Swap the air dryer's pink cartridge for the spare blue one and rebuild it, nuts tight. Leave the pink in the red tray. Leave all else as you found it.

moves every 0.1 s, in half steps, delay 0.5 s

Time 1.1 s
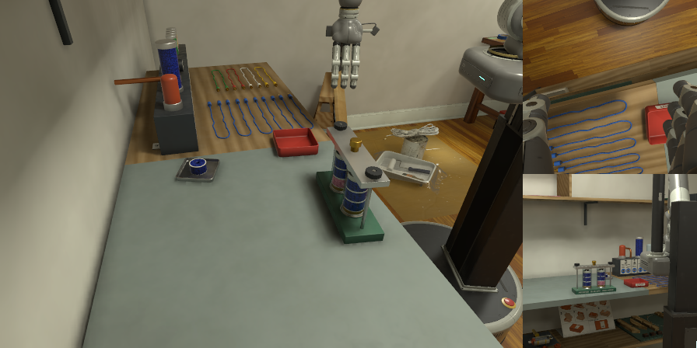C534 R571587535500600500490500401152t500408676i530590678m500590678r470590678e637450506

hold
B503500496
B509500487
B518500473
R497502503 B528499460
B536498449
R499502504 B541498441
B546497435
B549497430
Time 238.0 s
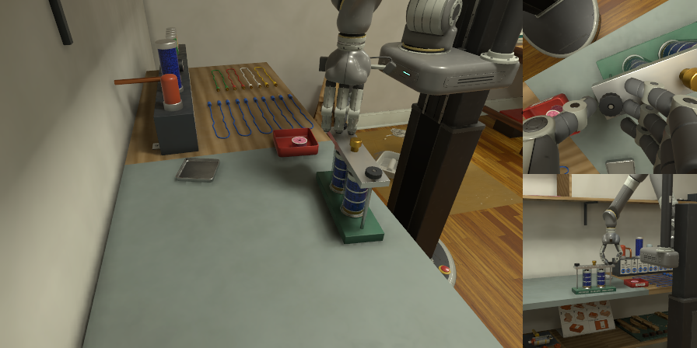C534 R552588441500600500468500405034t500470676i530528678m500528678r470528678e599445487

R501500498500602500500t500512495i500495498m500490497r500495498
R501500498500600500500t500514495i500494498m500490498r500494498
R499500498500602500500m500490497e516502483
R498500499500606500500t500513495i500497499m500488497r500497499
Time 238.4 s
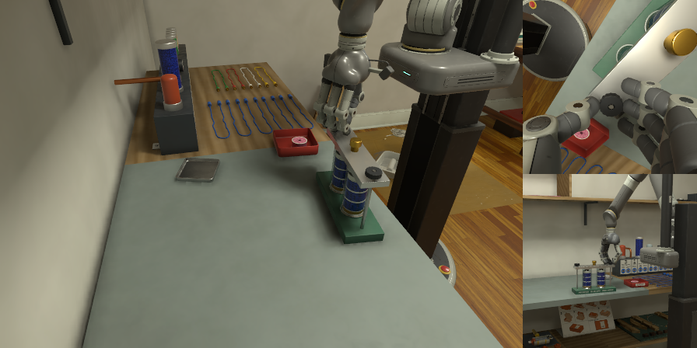C534 R552588441500600500424500436029t500475676i530523678m500528679r470523678e601445486

R497500497501608502500i500498500r500498500
R496500499500608500500i500498500r500498500
R496500499500606500500
R496500501500608500500m500487497
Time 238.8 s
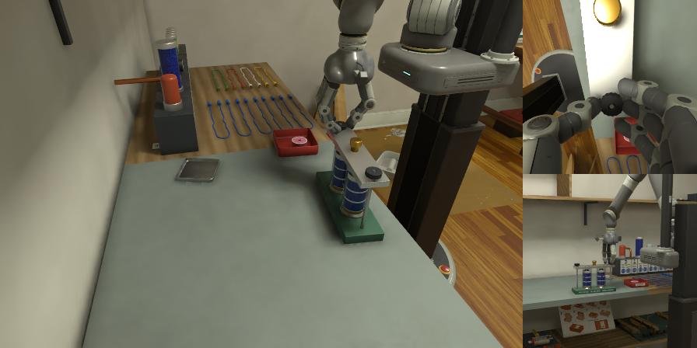C534 R553588441500600500400500508025t500477675i530518676m500526678r470518676e603445484

R496500501500608500500
R496500501500608500500
R494500502501608502500
R491500505501606502500t500513496
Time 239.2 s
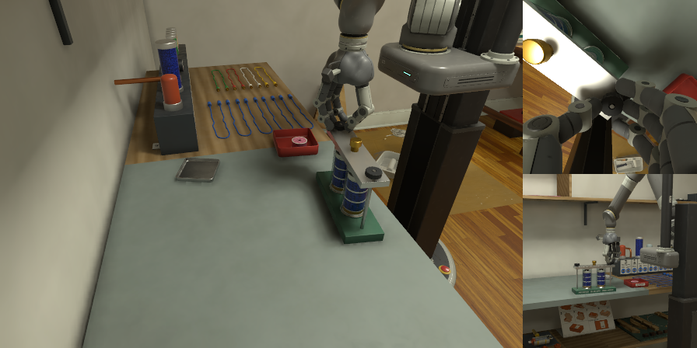C534 R552588440500600500438500578025t500478675i530515676m500526678r470515676e606446480

R497500505500574500500i500499500m500486496r500499500
R499500504500532500500
Rt500512496
Rt500511497i500501500r500501500
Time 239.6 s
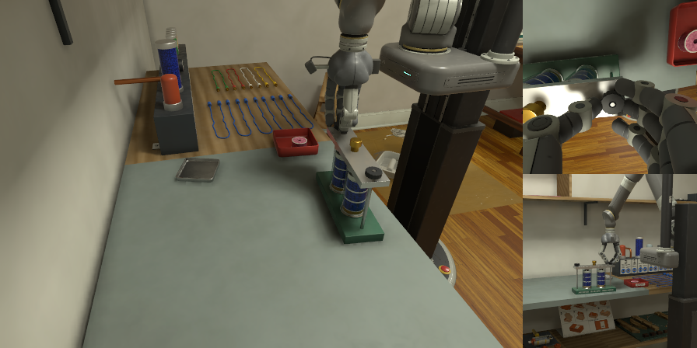C534 R552588440500600500515500599025t500478675i530515676m500527679r470515676e609447477

Rt500509497m500487496
R501502504500512500500m500488496r500502500
R499502504500528500500t500508497i500501500m500487496
R499502504501552498500
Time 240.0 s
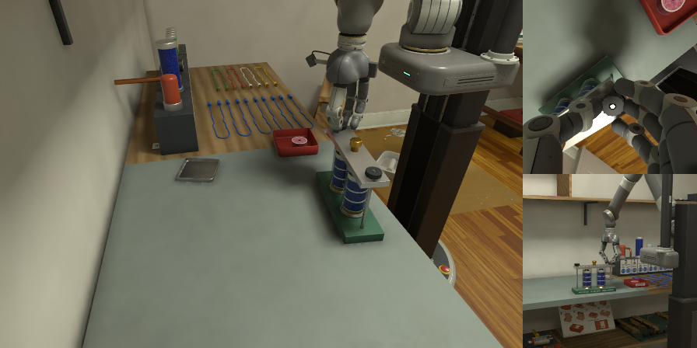C534 R551587440500600500556500583025t500479675i530514676m500527679r470514676e612447474

R499502504501574498500t500509497m500486496
R498502507500560500500t500511496r500499500
R500502506500528500500t500512496i500499500m500486496
hold
Rr500499500
